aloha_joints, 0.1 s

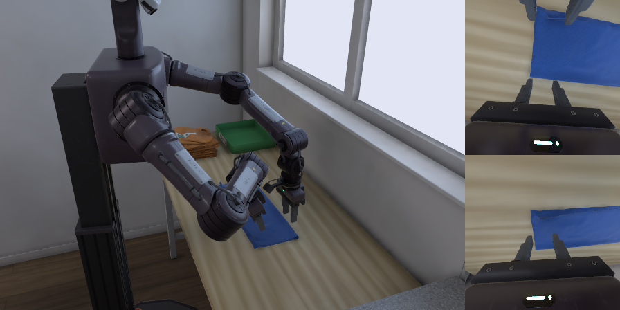R joints 44 36 -77 108 -62 -52 125, 409 -56 89, 32 13 -94, -26 97 5, 40. L joints 78 -5 -110 54 -69 -3 -14, 523 -27 88, 5 6 -100, -26 96 5, 40. Torso joints 830. Base. Camera 181 -1120 892, 12 88 -45, 99 -14 -1
[1.362, -0.088, -1.921, 0.942, -1.208, -0.061, -0.239, 0.37, 0.768, 0.632, -1.348, 1.893, -1.079, -0.900, 2.182, 0.37, 0.830, 0.000, 0.000, 0.000]

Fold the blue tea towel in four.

[1.365, -0.076, -1.917, 0.964, -1.208, -0.069, -0.230, 0.37, 0.767, 0.629, -1.349, 1.899, -1.084, -0.908, 2.191, 0.37, 0.830, 0.017, -0.002, -0.032]
